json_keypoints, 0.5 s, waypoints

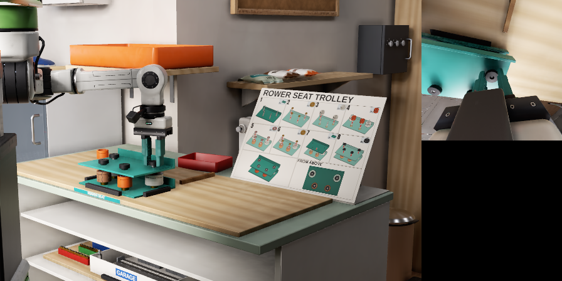R 624 -314 92, 0 0 -100, -44 -90 0, 27. Base. Camera -1092 -309 449, 98 -9 -17, -9 -100 0
{"arm": {"points": [624.2, -313.5, 211.5, 634.6, -292.6, 91.5, 614.1, -334.7, 91.6]}, "base": [0.0, 0.0, 0.000]}

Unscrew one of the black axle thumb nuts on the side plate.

{"arm": {"points": [625.2, -314.1, 211.6, 614.3, -300.5, 91.7, 636.4, -327.4, 91.6]}, "base": [-0.1, -0.4, 0.001]}
